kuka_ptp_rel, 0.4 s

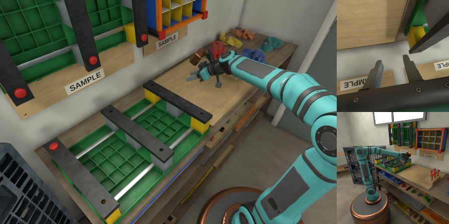R joints 28 -8 116 57 46 -80, 672 -175 172, 76 28 -59, -34 94 1, 42. Camera 88 510 788, 53 -48 -70, -67 -74 1

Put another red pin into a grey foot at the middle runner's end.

PTP_REL {A1 10.14, A2 4.69, A3 -4.69, A4 1.24, A5 5.52, A6 -4.86}
